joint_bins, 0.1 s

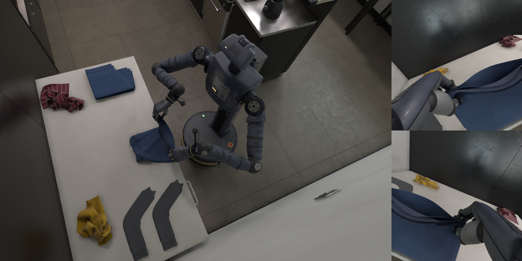R joints 45 39 -53 138 14 -98 86, 488 -112 976, 33 25 -91, 92 -29 26, 0, tips 17 50 120, 24 60 126, 5 57 126, -13 52 122, -27 53 109. L joints 50 47 -49 116 52 -57 45, 556 100 976, 12 -40 -91, -92 30 -26, 0, tips 17 -44 122, 22 -59 126, 5 -57 125, -12 -51 122, -27 -53 109. Torso joints 667. Base. Camera 852 426 2252, -35 -25 -90, -75 65 11

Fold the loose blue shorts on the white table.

124 128 124 131 122 128 130 0 128 128 128 128 128 128 128 128 128 128 128 128 128 128 128 123 131 128 132 125 131 130 0 128 128 128 128 128 128 128 128 128 128 128 128 128 128 128 128 128 128 128
